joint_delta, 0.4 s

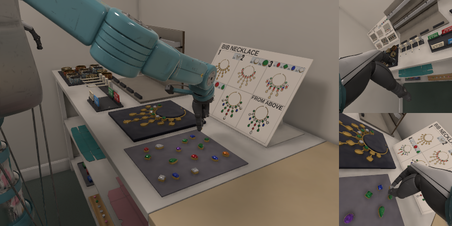R joints -1 64 -13 82 77 -35 -19, 417 -505 53, 0 0 -100, 98 18 0, 3, tips 15 34 125, 15 60 126, 7 44 68. L joints 8 40 -1 143 32 -101 32, 372 283 238, 0 0 -100, -100 0 0, 96, tips 15 12 123, 21 -106 124, 4 -106 125. Torso joints 399. Base. Camera -297 -807 418, 80 47 -39, 51 -86 0

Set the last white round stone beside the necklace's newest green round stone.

R581434448575301434686497t500508498i501492498m500500499 B500500500
